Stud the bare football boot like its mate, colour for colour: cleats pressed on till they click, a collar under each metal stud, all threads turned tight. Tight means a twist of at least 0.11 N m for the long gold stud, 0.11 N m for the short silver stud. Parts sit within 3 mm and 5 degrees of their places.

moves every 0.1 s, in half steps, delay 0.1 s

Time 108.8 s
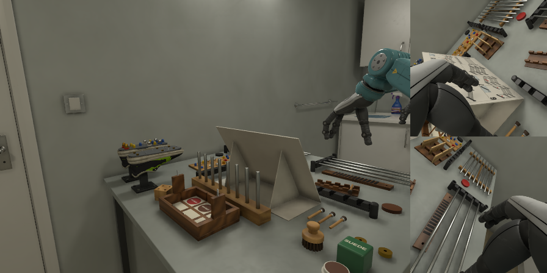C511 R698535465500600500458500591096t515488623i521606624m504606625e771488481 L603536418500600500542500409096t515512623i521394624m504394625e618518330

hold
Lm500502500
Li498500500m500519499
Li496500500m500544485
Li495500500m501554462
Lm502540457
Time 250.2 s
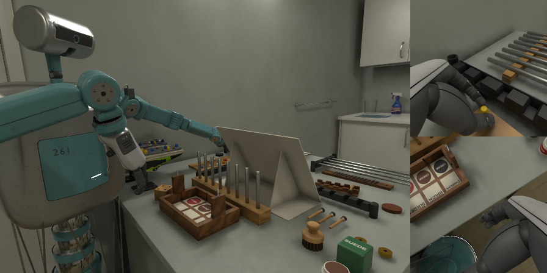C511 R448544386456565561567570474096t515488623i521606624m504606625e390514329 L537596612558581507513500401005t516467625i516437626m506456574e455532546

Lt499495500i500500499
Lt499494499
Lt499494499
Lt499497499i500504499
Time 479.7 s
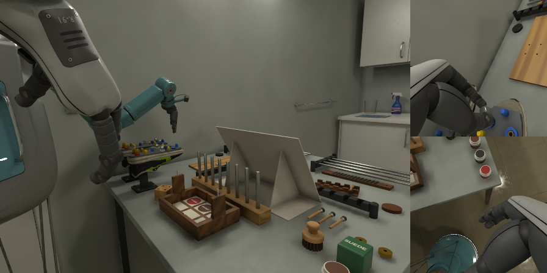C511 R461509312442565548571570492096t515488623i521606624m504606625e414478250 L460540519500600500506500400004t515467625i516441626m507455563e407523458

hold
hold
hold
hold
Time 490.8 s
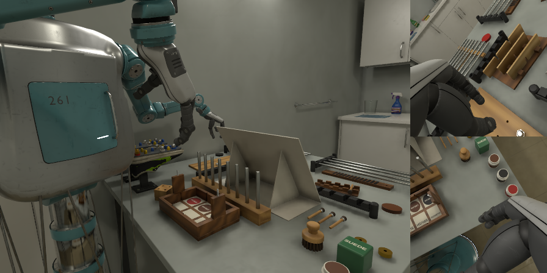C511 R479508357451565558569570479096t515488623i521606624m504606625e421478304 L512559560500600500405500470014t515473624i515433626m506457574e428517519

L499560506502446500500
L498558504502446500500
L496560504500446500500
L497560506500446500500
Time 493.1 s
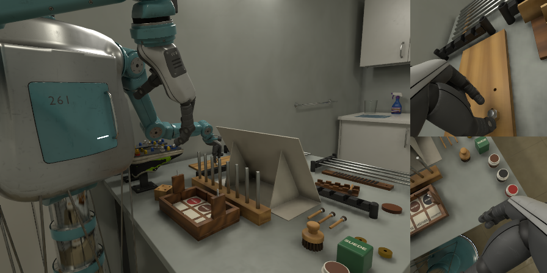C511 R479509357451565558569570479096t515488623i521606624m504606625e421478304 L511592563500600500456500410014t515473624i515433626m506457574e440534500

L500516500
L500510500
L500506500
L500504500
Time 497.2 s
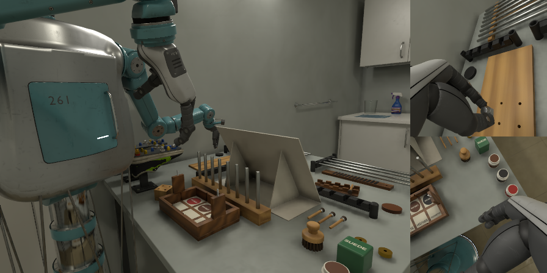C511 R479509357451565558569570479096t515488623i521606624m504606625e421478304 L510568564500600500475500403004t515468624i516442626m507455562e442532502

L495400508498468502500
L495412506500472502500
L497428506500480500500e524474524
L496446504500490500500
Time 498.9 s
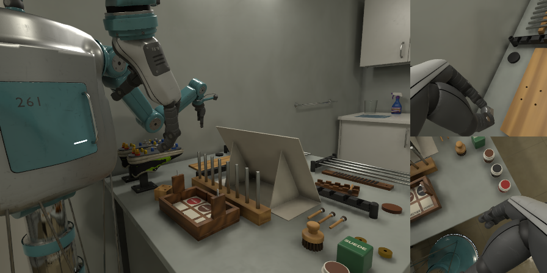C511 R472508344448565555570570483096t515488623i521606624m504606625e418478287 L489541554500600500509500400004t515468624i516442626m507455562e436525493

B506437526
B505441525
B504447522
B503455518
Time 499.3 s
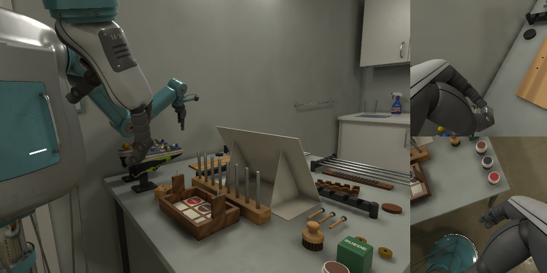C511 R465509325444565551571570489096t515488623i521606624m504606625e416478265 L465540536500600500517500401004t515468624i516442626m507455562e418525471

B503464514
B502476510
B501489505
hold
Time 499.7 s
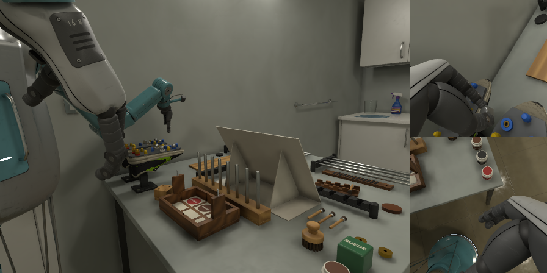C511 R462509314442565548572569492096t515488623i521606624m504606625e415479251 L452540524500600500521500402004t515468624i516442626m507455562e407525458

hold
hold
hold
hold
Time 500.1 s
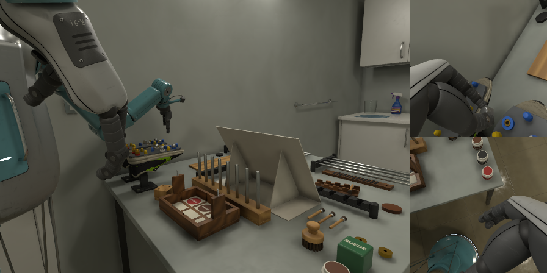C511 R462509315441565548571570492096t515488623i521606624m504606625e415479251 L452541525500600500521500402004t515468624i516442626m507455562e407525458

hold
L500508502500482500500
L500516500500462500500
L500518500500452500500
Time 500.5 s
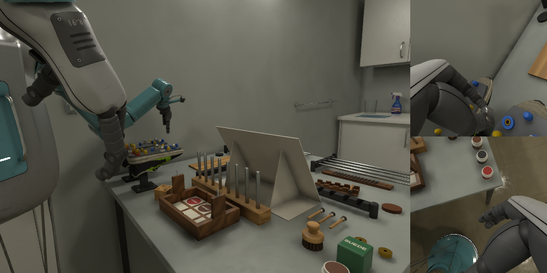C511 R462508314441565548571570492096t515488623i521606624m504606625e415479251 L451541525500600500526500403004t515468624i516442626m507455562e408525457

L500516500500450500500
L500514500500450500500
L500516500500450500500
L500514500500450502500
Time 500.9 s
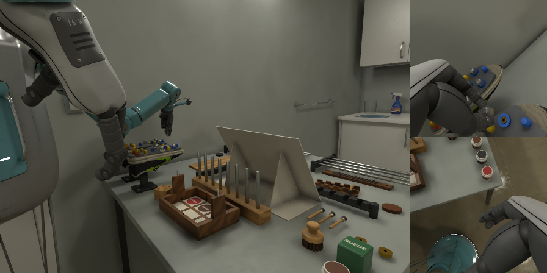C511 R462508314441565548571570492096t515488623i521606624m504606625e415479251 L451545525501600500558499418004t515467624i516442626m507455562e416523457

L500516500500454502500t503486496i502512496
L500524500500466500500
L500532500500482500500
L500522500
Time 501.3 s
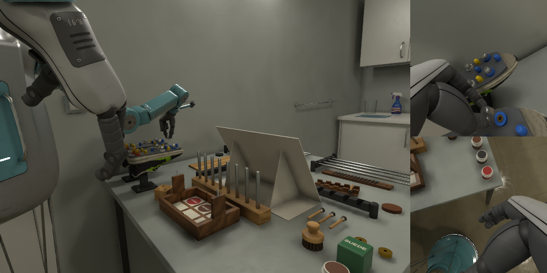C511 R462509314441565548571570492096t515488623i521606624m504606625e415479251 L451549525500600500581500441004t516467624i516441626m507455562e424519457

L500508500500498500500
hold
hold
hold
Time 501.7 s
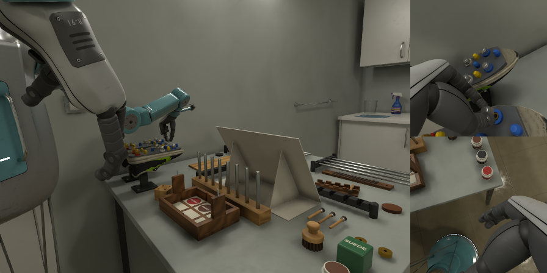C511 R462508314441565548571570492096t515488623i521606624m504606625e415479251 L451551525500600500582500443004t517467624i516441626m507455562e425519457

hold
L500500502
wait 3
L500508498t500487495
L500516498
L500518498
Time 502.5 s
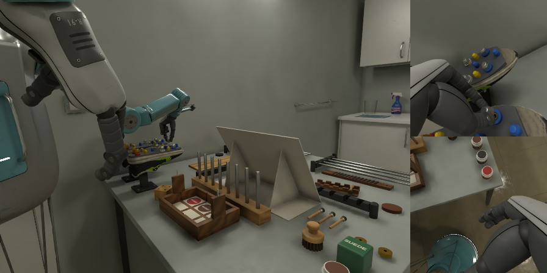C511 R462508314441565548571570492096t515488623i521606624m504606625e415479251 L451552525500600500582500443004t516467624i516441626m507455562e425519457

L500514500
L500510500
L500508500
L500506500
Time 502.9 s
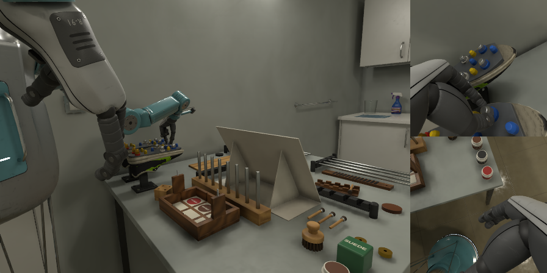C511 R462508314441565548571570492096t515488623i521606624m504606625e415479251 L451555525500600500582500443004t516467624i516441626m507455562e425520456

L500506500
hold
L500506498500508500500
L500506500500544500500e455528494
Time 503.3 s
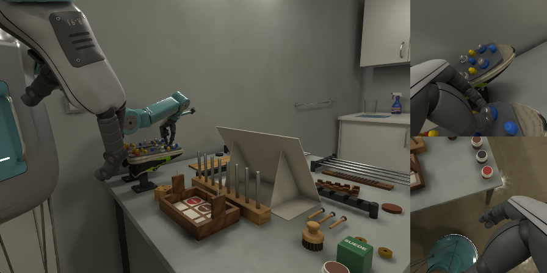C511 R462508314441565548571570492096t515488623i521606624m504606625e415479251 L451556525500600500582500443003t516466623i516441626m507455562e425520456

L500506500500582500500
L498506500498602500500
L500506502498608500500e399530492
L500506502500608500500
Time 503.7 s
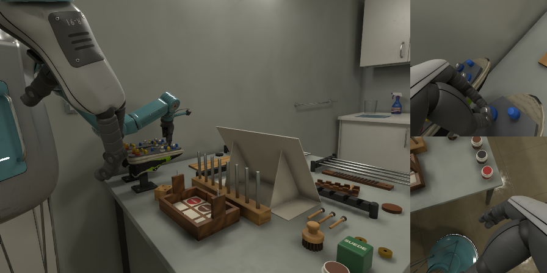C511 R462509314441565548571570492096t515488623i521606624m504606625e415478251 L452556525500600499538499408003t516466623i516441626m507455562e412527454

L500506502500608500500
L500506502500610500500
L502506502500610500500
L502506502500608498500
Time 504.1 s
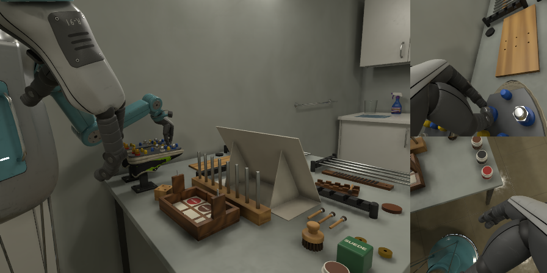C511 R462509314441565548571570493096t515488623i521606624m504606625e415478251 L452556525499600499462499407003t516466623i516441626m507455562e393528455

L502506502500608498500t501489497i502514495
L502506502500608498500
L502506504500608498500
L502506502500608498500
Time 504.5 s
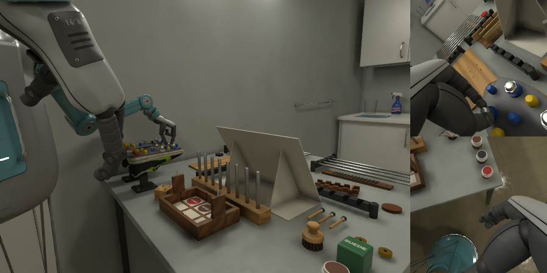C511 R462508314441565548571570493096t515488623i521606624m504606625e415478251 L452556525499600499409499459003t517466623i516441626m507455562e385519462

L502504502502602498500
L502504502502566498500
L502504502500526498500
hold
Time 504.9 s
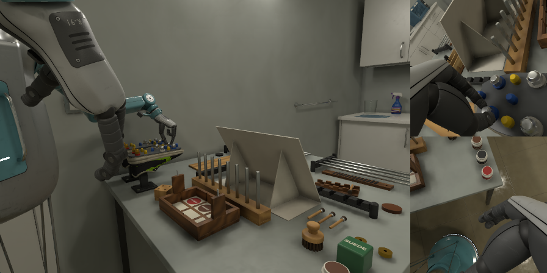C511 R462509314441565548571570492096t515488623i521606624m504606625e415478251 L452556525500600500401500515003t518467623i516442626m507455562e393508471

Lt497488497
hold
Lt499494499i501506498
Lt501500500i500499500
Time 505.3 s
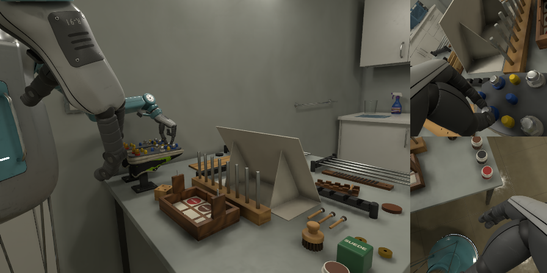C511 R462508314441565548572570492096t515488623i521606624m504606625e415478251 L452556525500600500401500516003t518467624i516442626m507455562e393507472

L502506502t501501500
Lt500501500i500498500
Lt500501500i500498500
Lt500502499i500497500
Lt498505500i499494500m500501504
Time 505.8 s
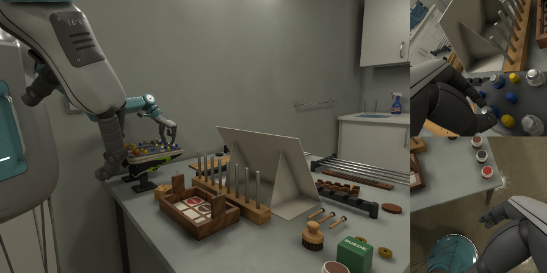C511 R462508314441565548571570492096t515488623i521606624m504606625e415478251 L452556525500600500401500516007t518470624i516440626m507455562e394507472

Lt497505500
Lm500501508
Lt498500500m500500504
L500488500t499498500
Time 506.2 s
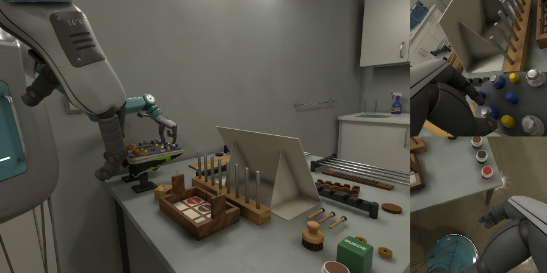C511 R462508314441565548571570492096t515488623i521606624m504606625e415478251 L452556525500600500401500516015t516475624i515434626m507456567e394507472

L500468500m500500502
L500458500
L500460500
L500472500m499500502
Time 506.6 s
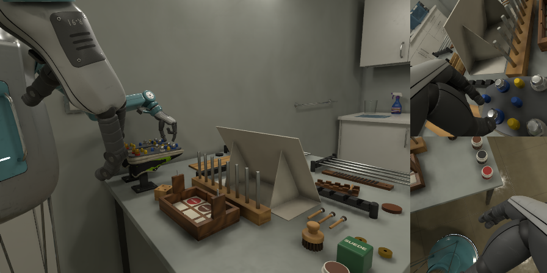C511 R462508314441565548571570492096t515488623i521606624m504606625e415478251 L452551525500600500401500516013t515473624i515433626m507457571e393506472

L500486500
Lm500500502
Lm500500502
hold
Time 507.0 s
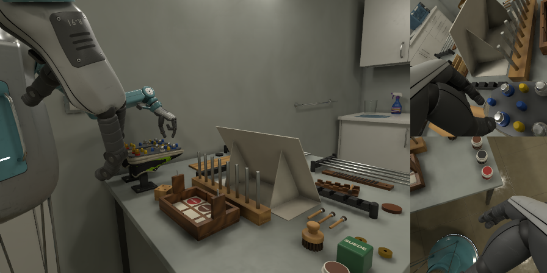C511 R462509314441565548571570492096t515488623i521606624m504606625e415478251 L452547525500600500401500516013t515473624i515433626m506457573e392505473

R500498500 L500500500
R500488500e498490500 L500490500e506496498
R500472500e498472502 L500474500e508484497
R498458500e496458504 L500458500e508470497
R498456500e496452504 L500454500e506462500
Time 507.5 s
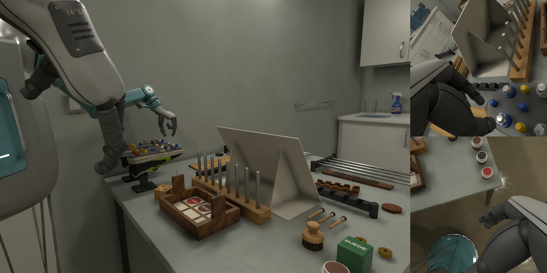C511 R462506314441565548571570492096t515488623i521606624m504606625e415476251 L452545525500600500401500516013t515473624i515433626m506457574e393503473

R500460500e496454504 L500458500e506462498
R502474500e498468504 L500472500e506474498
Le506492498
hold
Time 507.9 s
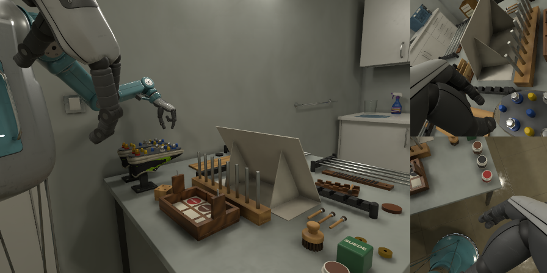C511 R462497314441565548572569492096t515488623i521606624m504606625e414467252 L452536525500600500401500516013t515473624i515433626m506457574e394496472

hold
hold
hold
L490500479500490500500
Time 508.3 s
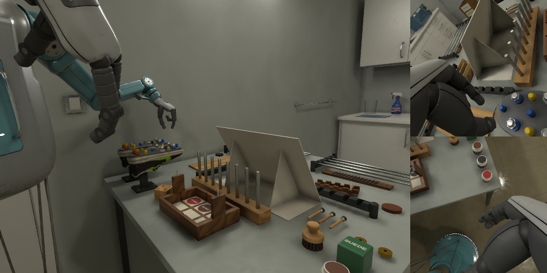C511 R462497314441565548571570492096t515488623i521606624m504606625e414467252 L452536525500600500401500516013t515473624i515433626m506457574e394497472

L483502459500476500500
L476504448500458500500
L477502446500448500500
L477504446500442500500
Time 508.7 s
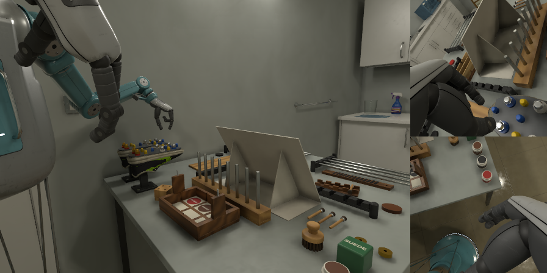C511 R462497314441565548571570492096t515488623i521606624m504606625e414467252 L449536519500600500400500500013t515473624i515433626m506457574e386505465

L478504448498440500500
L478504448498440500500
L478504448500442500500
L478504448500442500500
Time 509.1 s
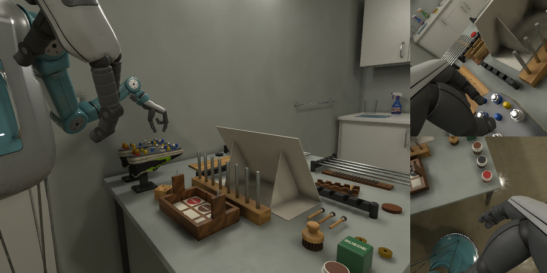C511 R462497314441565548571570492096t515488623i521606624m504606625e414467252 L444537507499600500409499458013t515473624i515433626m506457574e377516452

L480506448498444500500e500540434
L480508450498454498500
L482510455500468500500
L488508473500484500500
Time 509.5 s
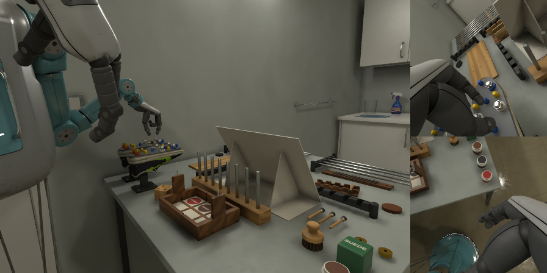C511 R462497314441565548571570492096t515488623i521606624m504606625e414467252 L440539496500600500432500427013t515473624i515433626m506457574e375524438

hold
hold
hold
hold
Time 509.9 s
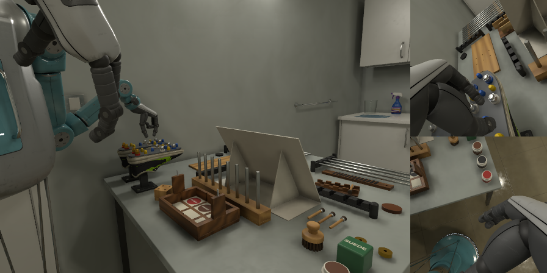C511 R462497314441565548571570492096t515488623i521606624m504606625e414467252 L438540493500600500437500422013t515473624i515433626m506457574e375526434

B501501501
B507504510
B517510527
B528516544
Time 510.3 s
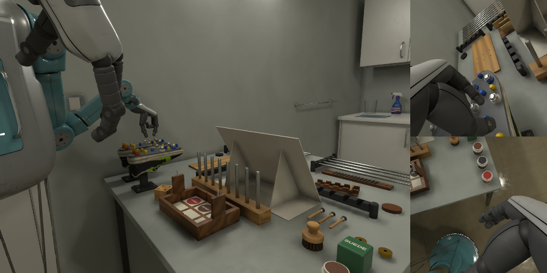C511 R463497315441566547572569493096t515488623i521606624m504606625e416467253 L437539494500600500438500421013t515473624i515433626m506457574e375526434

B536521555
B539523559
B537521556
B530517546
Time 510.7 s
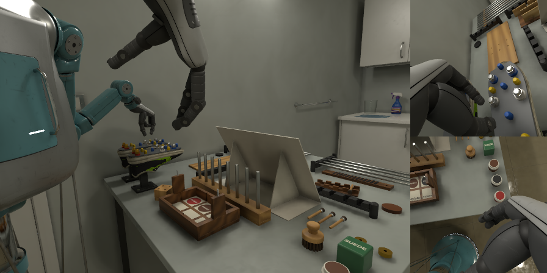C511 R485497334434565538572570504096t515488623i521606624m504606625e447467265 L432540506500600500451500413013t515473624i515433626m506457574e379526437

B519511530
hold
hold
hold
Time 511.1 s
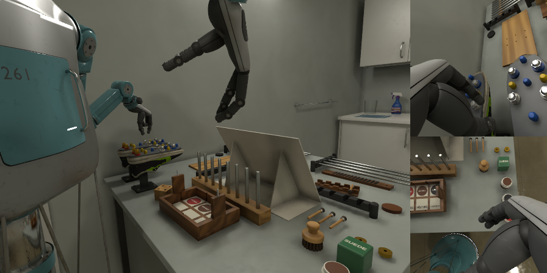C511 R497498347431565531571570511096t515488623i521606624m504606625e466467275 L428540514500600500460500408013t515473624i515433626m506457574e381526440

hold
hold
hold
hold
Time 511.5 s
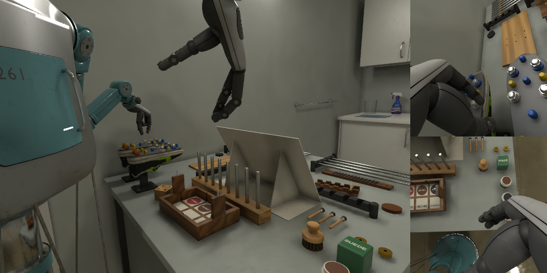C511 R496497346431565531571570511096t515488623i521606624m504606625e465467274 L427540513500600500459500409013t515473624i515433626m506457574e381526440

L498500496t500499500
L499504484500506500500
L495510468500514500500
L492514456500522500500
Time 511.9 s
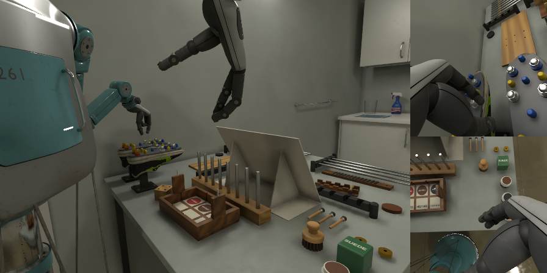C511 R496497346431565531571570511096t515488623i521606624m504606625e465467274 L427540512500600500458500409012t515472624i515433626m506457574e380526439

L490516453500530500500
L492518452500532500500
L492520454500532500500e453480464
L494520454500534500500e441470471
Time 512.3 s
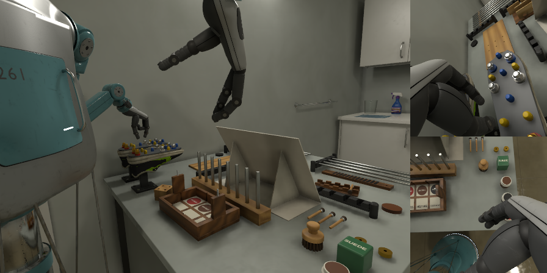C511 R496497346431565531571570511096t515488623i521606624m504606625e465467274 L425543503500600500441500419012t515472624i515433626m506457574e374525430

L492520454500532500500e436462477
L492520456498524498500e444462479
L493518462498516498500e454466480
L496510478500510500500e473478488
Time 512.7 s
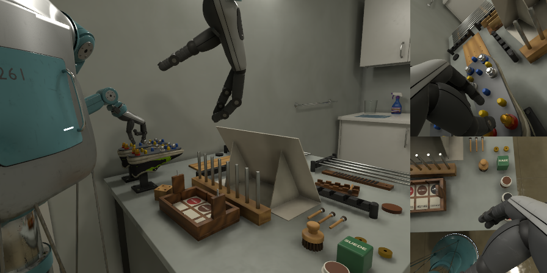C511 R496497346431565531571570511096t515488623i521606624m504606625e465467274 L424547493500600500425500433012t515472624i515433626m506457574e362518425

L499504492500504500500
hold
hold
hold
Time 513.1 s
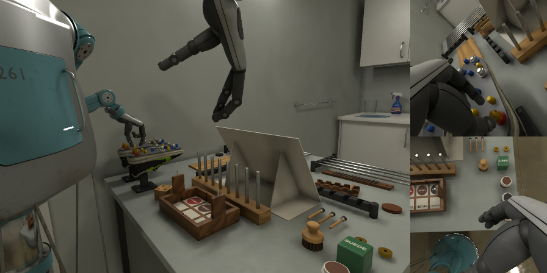C511 R496497346431565531571570511096t515488623i521606624m504606625e465467274 L423549490500600500423500437012t515472624i515433626m506457574e358515423

L500510502e496498500
L498522504e492494501
L498526502e490492501
L500524502e492492501
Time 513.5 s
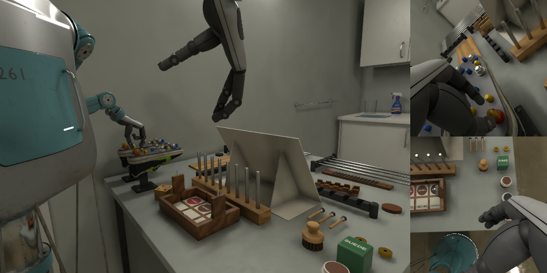C511 R496497346431565531571570511096t515488623i521606624m504606625e465467274 L423552491500600500423500437012t515472624i515433626m506457574e358515423

L500520500e492492503
L500516500e490490503
L500512500e490490505
L500508500e491490507
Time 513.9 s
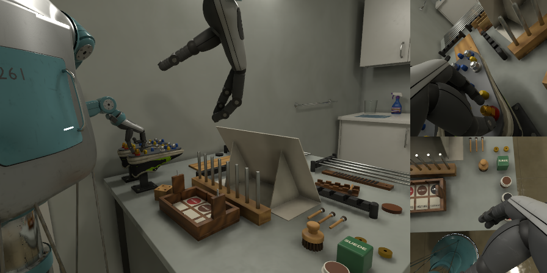C511 R496497346431565531571570511096t515488623i521606624m504606625e465467274 L423556491500600500423500437012t515472624i515433626m506457574e356513424

Le492494505
hold
hold
hold
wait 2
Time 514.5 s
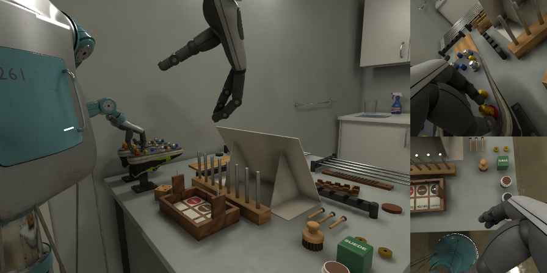C511 R496497346431565531571570511096t515488623i521606624m504606625e465467274 L423556491500600500423500437012t515472624i515433626m506457574e354512425

hold
L500500498
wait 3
L500500502e494494504
Lt500498500i501504499e491490509
Lt500496500i501507500
Li500506500
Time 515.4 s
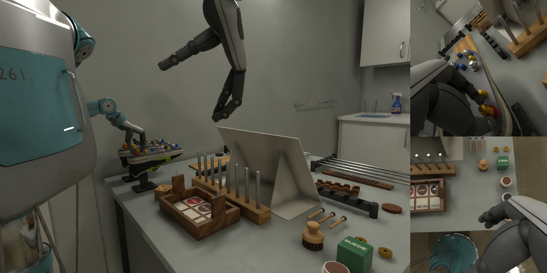C511 R496497346431565531571570511096t515488623i521606624m504606625e465467274 L423556491500600500423500437011t515472624i515434626m506457574e353511425

L500500500t500496500i500505500
Lt500499500i501506500
Lt500497499i501505499
Lt501489497i502512496m500500498
